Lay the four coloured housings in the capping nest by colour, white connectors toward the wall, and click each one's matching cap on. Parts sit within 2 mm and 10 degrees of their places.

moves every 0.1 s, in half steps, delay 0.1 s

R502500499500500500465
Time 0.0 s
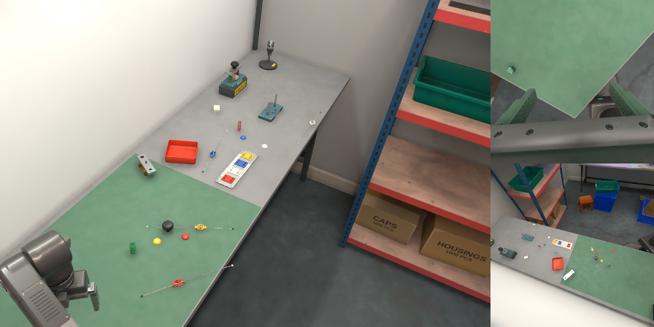C541 R416742381500600500597500523110e473687308

R491508495500502500500
R479522489500506500460
R461538483500510500460
R446554476500514500460
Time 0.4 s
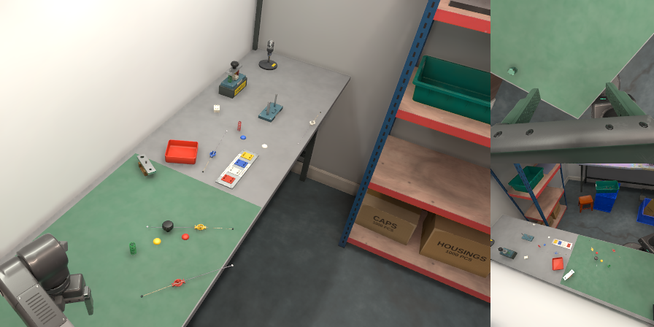C541 R412745379500600500598500520089e472687308

R436562474500516500462
R433566472500516500500
R431566471501516502500
R431566471501518502500
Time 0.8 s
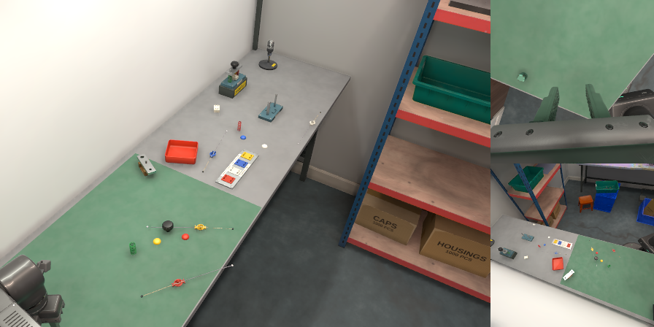C541 R398759374501600500600499509040e465689310

R436562474501516502500
R443558475499514503500
R455546479498512501500
R469530486500508500500
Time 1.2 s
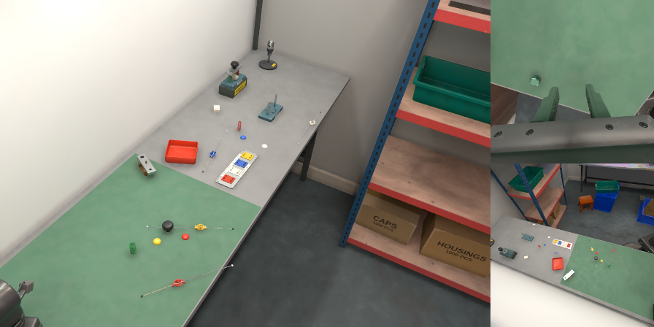C541 R385772368500600500600500497040e456692311

R482516492501504502500
R496506495501502502500
R502500499
hold
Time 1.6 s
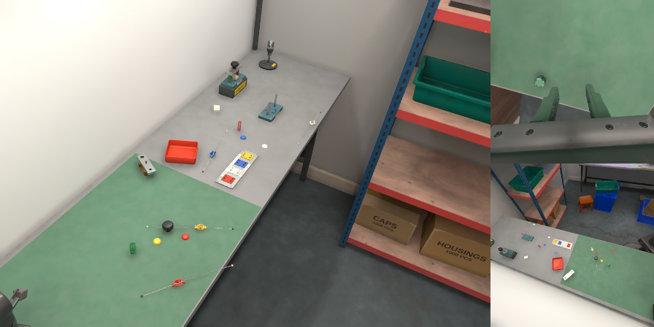C541 R381776367500600500600500494040e452693312

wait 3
R504496499
R506496498
hold
hold
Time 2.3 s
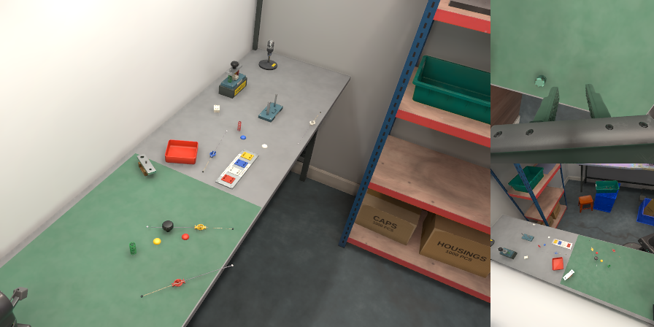C541 R381775367500600500600500494040e452693312

hold
B501499500
B503497500
B507495500
B511492500
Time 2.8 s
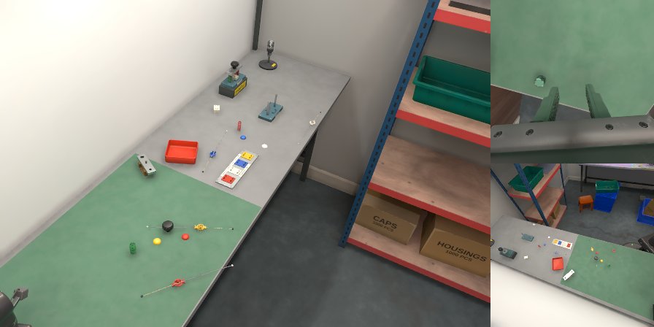C541 R382775368500600500600500494040e453693313

B515489500
B518486500
B521483500
B524481500
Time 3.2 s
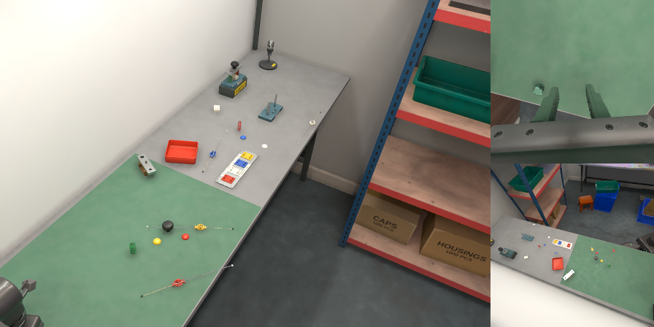C541 R386775375500600500600500494040e457693322

B527479500
B531476499
B534474499
B537471500
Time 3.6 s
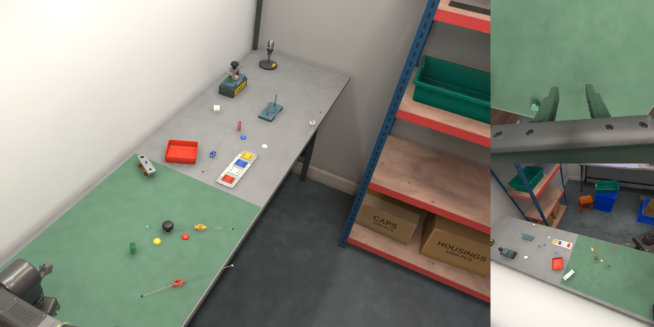C541 R391775387500600500600500494040e462693332

B539469500
B542467500
B545466500
B547464500
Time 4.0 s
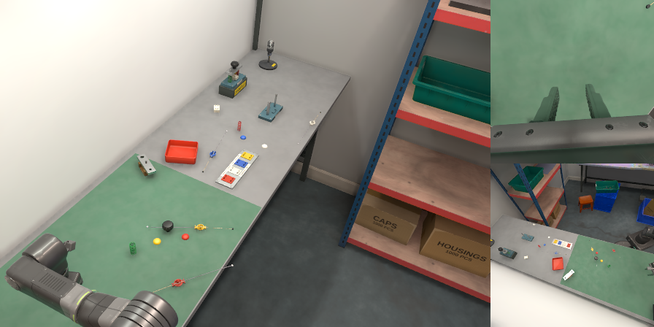C541 R401775409500600500600500494040e473693357

B549462499
B551460499
B553458500
B555457500
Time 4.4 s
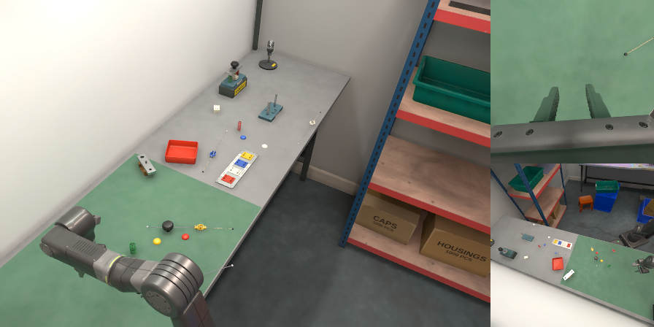C541 R411775431500600500600500494040e482693376

B556456499
B557456499
B558455500
B560454500
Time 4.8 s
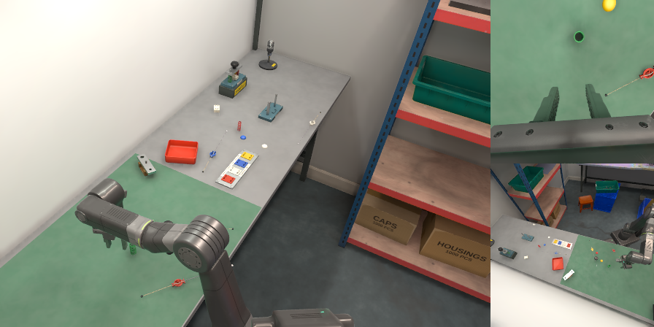C541 R424775459500600500600500493040e495693403

B560453500
B561453499
B561453499
B561453500
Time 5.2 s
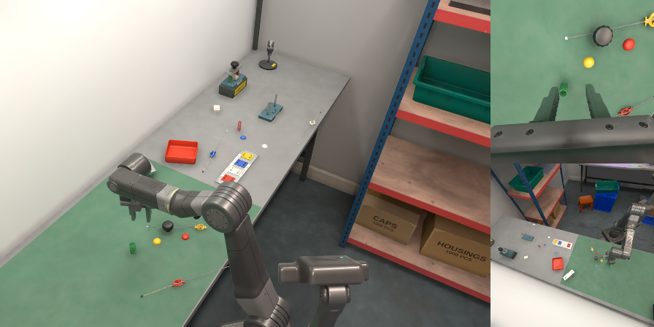C541 R438775488500600500600500493040e509693433

B560453500
B560453500
B559453499
B559454499
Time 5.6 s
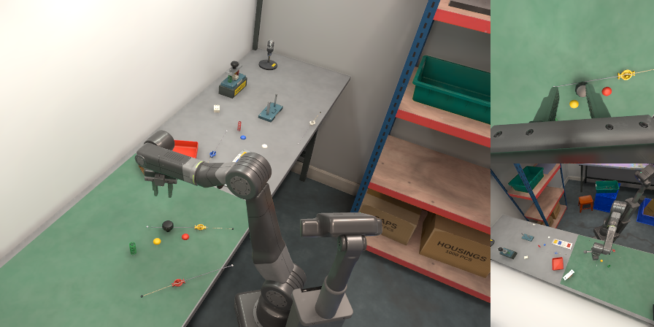C541 R452775518500600500600500493040e522693463

B558455499
B557456500
B555457500
B553459500
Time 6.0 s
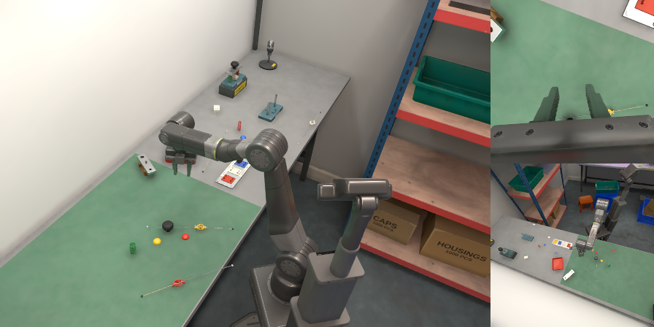C541 R467775551500600500600500493040e539693498

B551460500
B549462500
B548463499
B546465499
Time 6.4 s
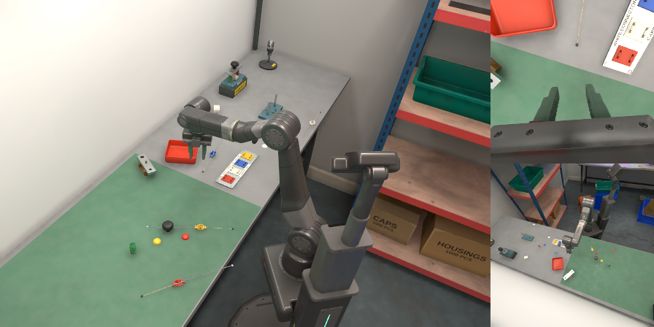C541 R479775575500600500600500493040e550693523

B543467500
B540469500
B537471500
B534473500
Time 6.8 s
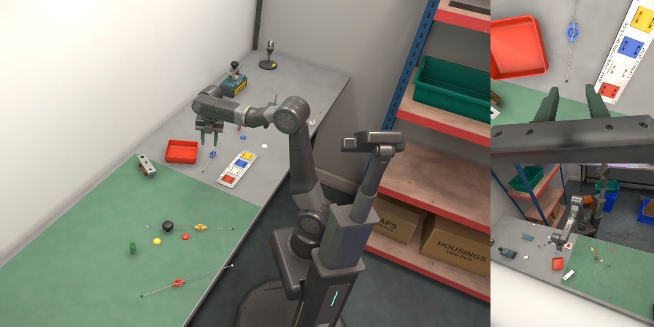C541 R487775594500600500600500493040e558693538

B531475500
B528478499
B525480499
B522483500
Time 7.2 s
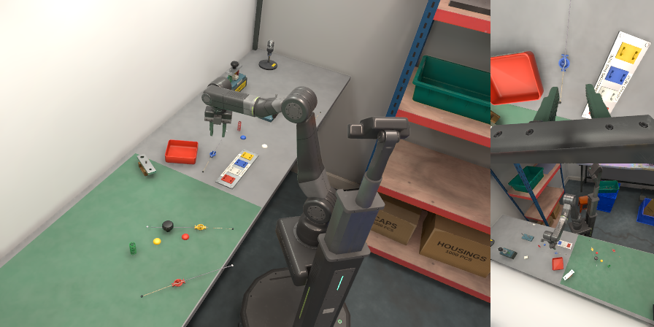C541 R495775610500600500600500493040e565693554

B519486500
B515489500
B511491500
B508494500
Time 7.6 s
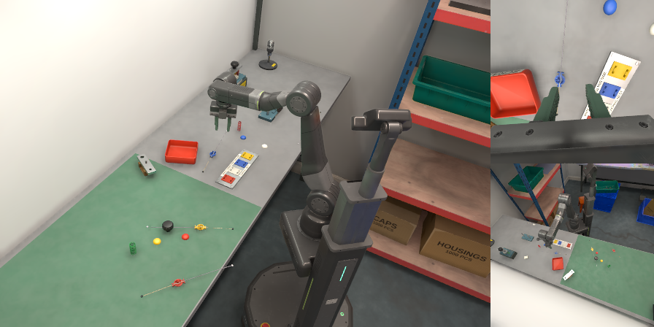C541 R499775620500600500600500493040e570693563

B505496500
hold
hold
hold
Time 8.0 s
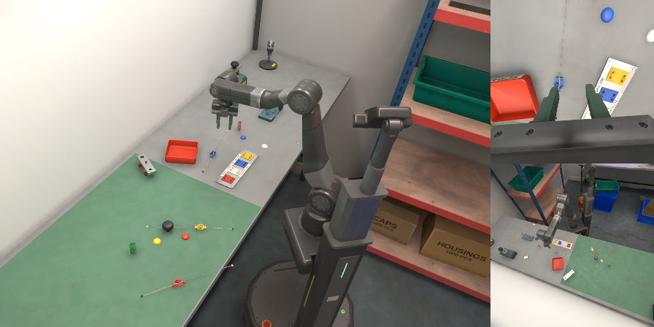C541 R501775622500600500600500493040e571693566

hold
hold
R489506494500506500500
R471514486500512500500
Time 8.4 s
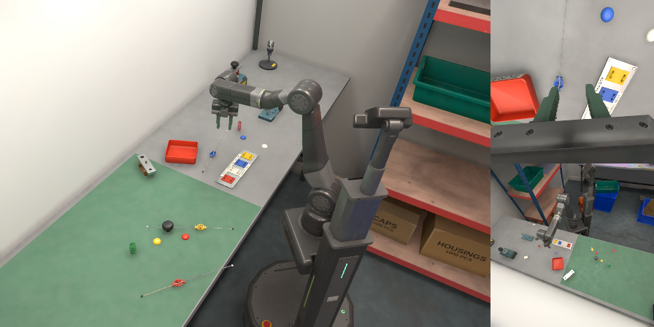C541 R500776622500600500600500491040e570693566

R453522480500516500500
R445524474500520500500
R445524474500520500500
R453522478501518502500
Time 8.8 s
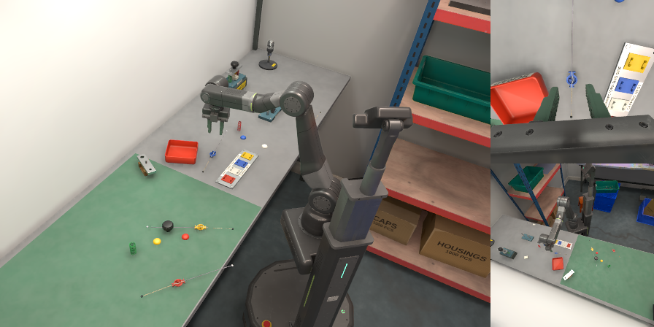C541 R488781617501600500598499478040e562697567

R466516483501514502500
R476510488500510500500
R487504494
hold
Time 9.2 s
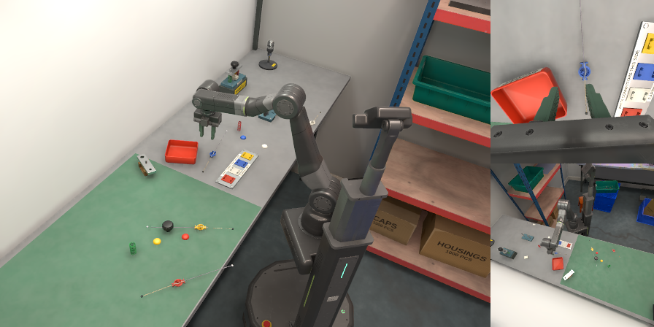C541 R482784614501600500595499470040e558699567

hold
hold
B498497500
B494488500
B490479501
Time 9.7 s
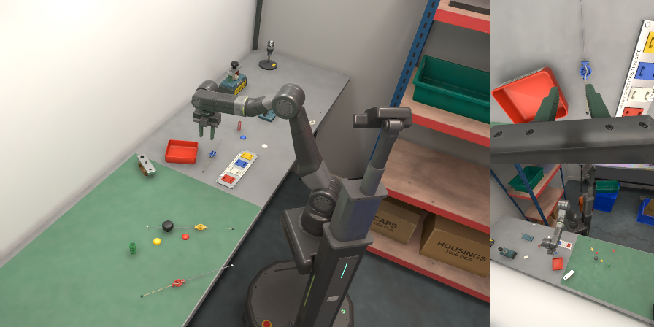C541 R482784614501600500596499470040e558699566

B490479501
B495488500
hold
R494504500500500500500
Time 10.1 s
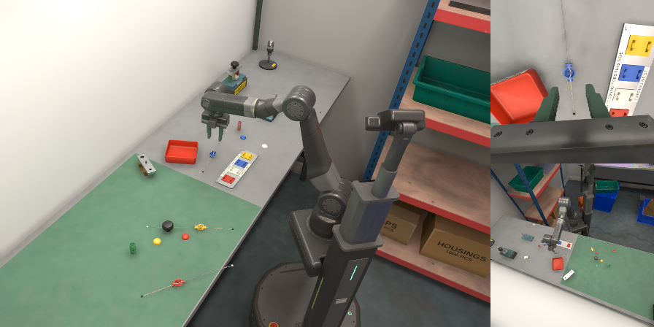C541 R492783612500600500596500470040e566699565

hold
hold
hold
hold
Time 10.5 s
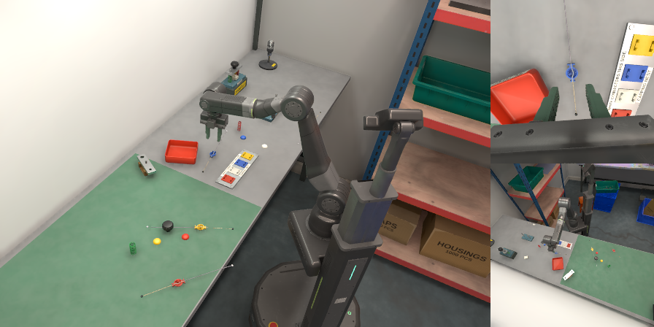C541 R490784612500600500596500470040e565699565

hold
R502516499
R502536499
R502552499
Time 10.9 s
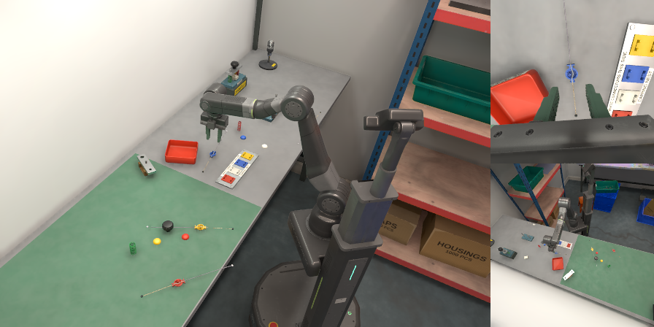C541 R490786612500600500596500470040e565699565

R502554499
R501544497
R501532497
R502516499
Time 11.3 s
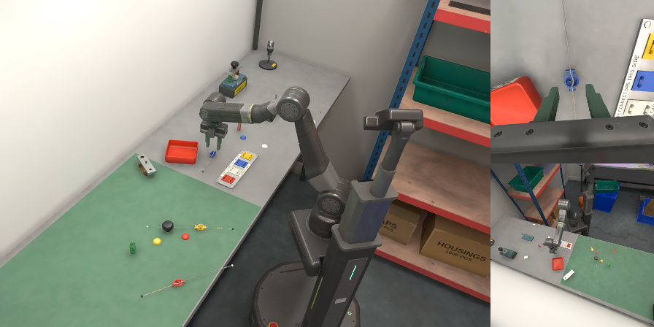C541 R490797612500600500596500470040e562702566

hold
hold
hold
R502518499
R502536499500498500500
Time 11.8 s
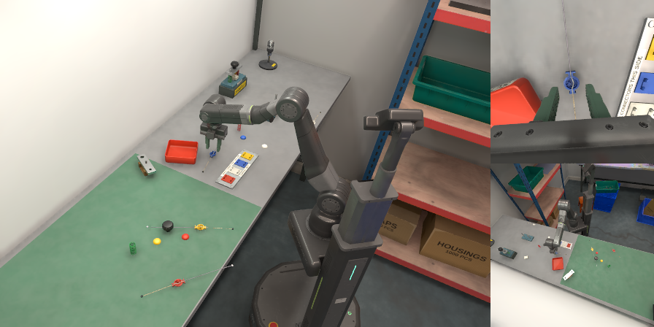C541 R490798612500600500596500470040e561702566

R502540499
R502530499
R502516499
hold
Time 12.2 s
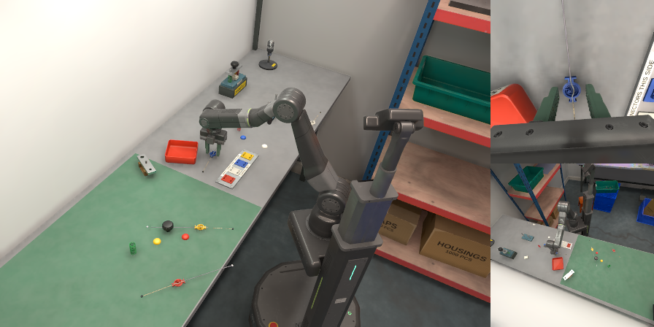C541 R490806612500600500596500471040e559704567

hold
R502498499500500500460
hold
hold
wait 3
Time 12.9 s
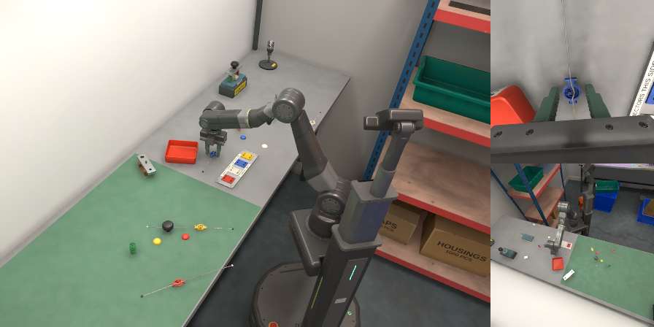C541 R490806612501600500596500471040e558704568

hold
hold
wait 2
R502474499
R502444499
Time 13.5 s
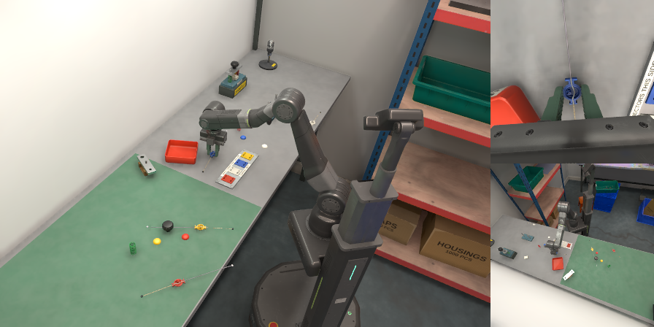C541 R490805612501600500596499471026e559704567

R502416499
R504400499
R506388498
R511388496500498500500
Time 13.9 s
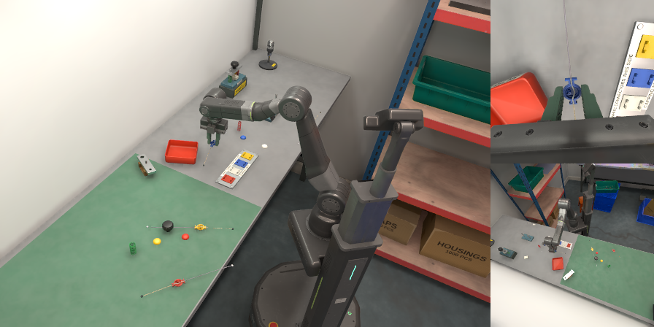C541 R490788612500600500596500471026e564701565

R524400491500486500500
R537414484500470500500
R544438481500450500500
R546462480500436500500
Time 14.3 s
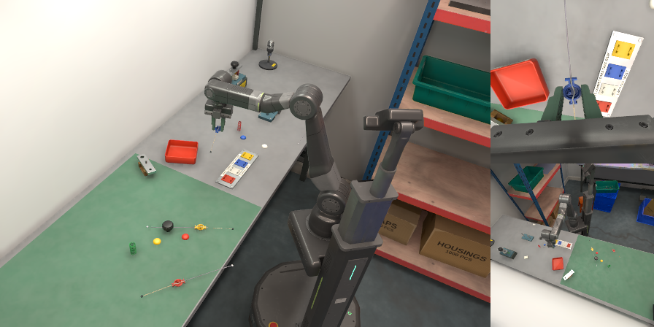C541 R495768610500600500599500486026e572695562

R550480480500430500500
R552488480500428500500
R554496479500428500500
R553502477500428500500
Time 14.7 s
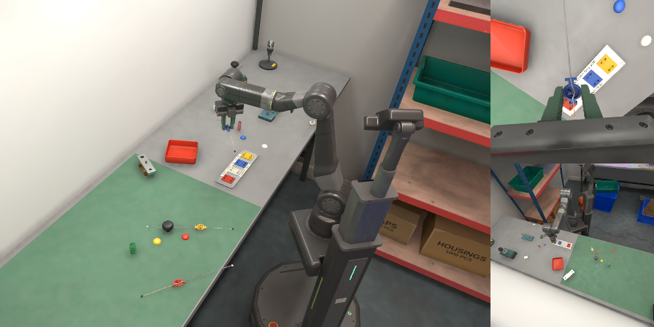C541 R506764606499600500593500538026e583691558

R553510477499428498500
R550520480499430498500
R548540481500438500500
R545560482500448500500
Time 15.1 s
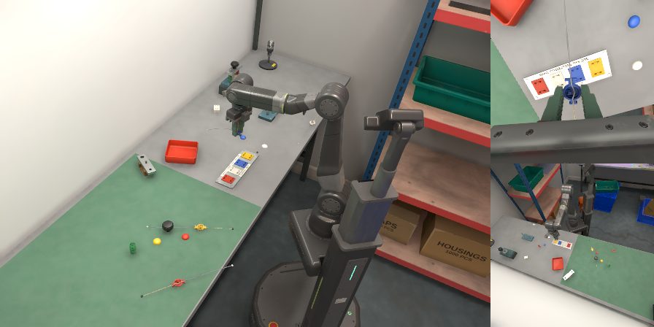C541 R516767601500600500562500579026e592688554

R535582486500470500500
R520598492500490500500
R509598496
R504588499
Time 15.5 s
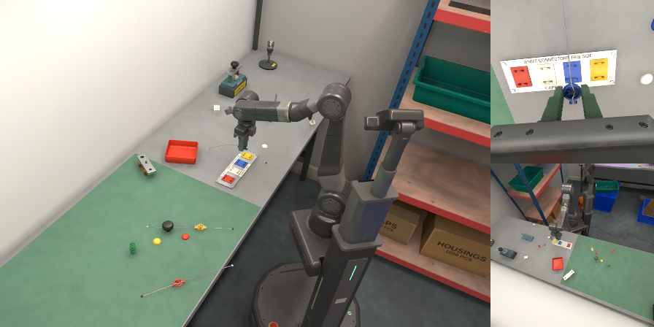C541 R522788599500600500546500589026e592688554

R503566501
R503546501
R502522499
hold
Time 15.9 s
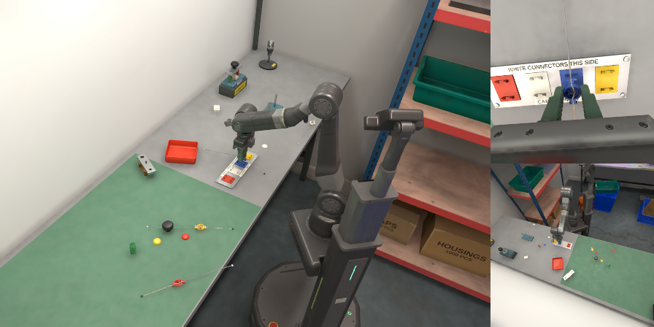C541 R523799599500600500546500589026e587689556

R502498499
hold
R503500501
R501510502
R501520502500498500500
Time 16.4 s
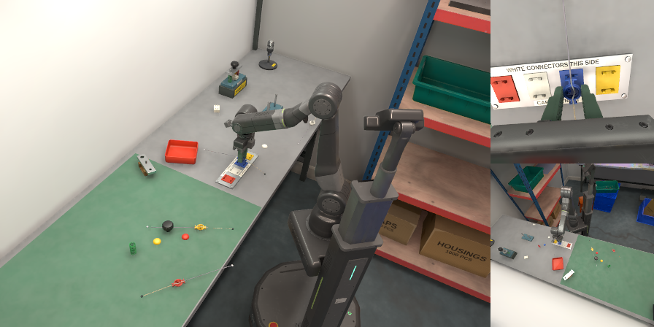C541 R523799599500600500546500589026e587689556

R500522500
R502520499
hold
hold
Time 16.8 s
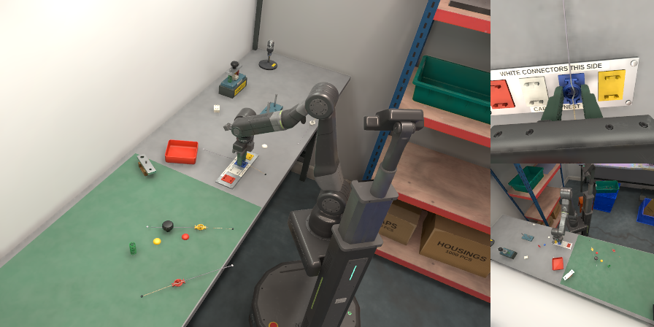C541 R522804599500600500545500589026e584690557

hold
R503500501500500500514
hold
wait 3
R502500499
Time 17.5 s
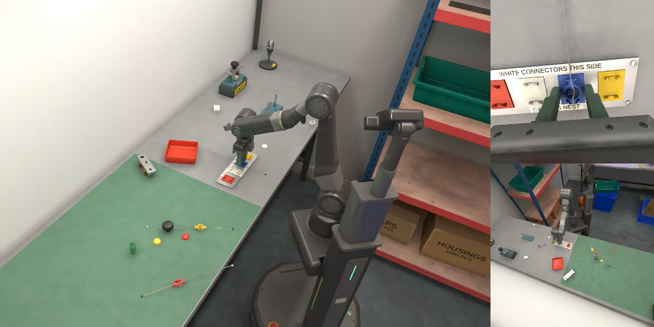C541 R522804599500600500545500589040e584690557

hold
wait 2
R502474499
R501448497
R496426480501498502500
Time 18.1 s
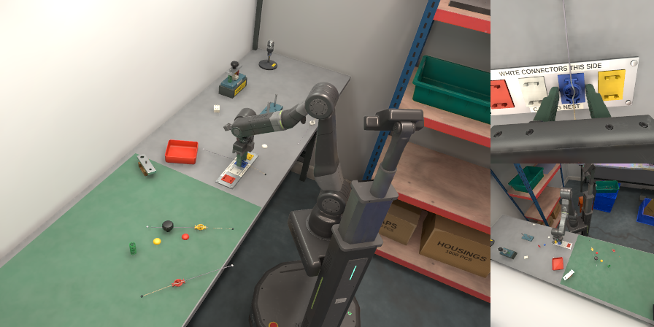C541 R522801599500600500545500589040e587689556

R488418459500496500500
R480432433500490500500
R472454412500484500500
R468474401500482500500
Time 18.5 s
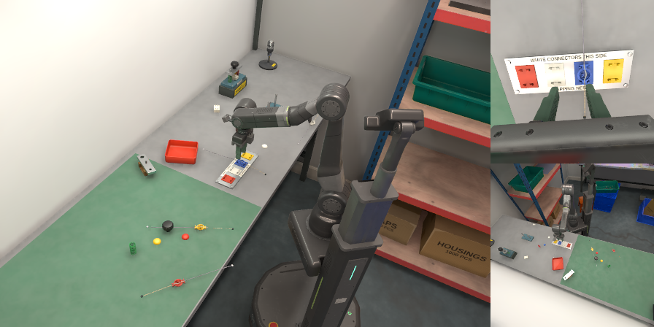C541 R520787591500600500542500591040e593687551

R468486397500482500500
R467496395498482501500
R467498395498482501500
R465500395498482501500
